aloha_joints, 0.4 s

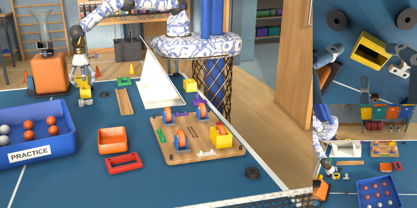R joints -21 75 16 43 -18 63 -59, 627 290 76, 0 -1 -100, -5 100 -1, 79, tips 0 -48 147, 41 24 147, -41 24 146. Torso joints 591. Base. Camera 479 1908 566, -13 -92 -37, -99 16 -5
[-0.375, 1.313, 0.278, 0.759, -0.311, 1.101, -1.025, 0.55, 0.000, -0.048, 0.147, 0.041, 0.024, 0.147, -0.041, 0.024, 0.146, 0.591, 0.000, 0.000, 0.000]

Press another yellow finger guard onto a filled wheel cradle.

[-0.387, 1.329, 0.274, 0.750, -0.310, 1.092, -1.008, 0.56, 0.000, -0.048, 0.147, 0.040, 0.024, 0.147, -0.041, 0.024, 0.146, 0.591, 0.000, 0.000, 0.000]
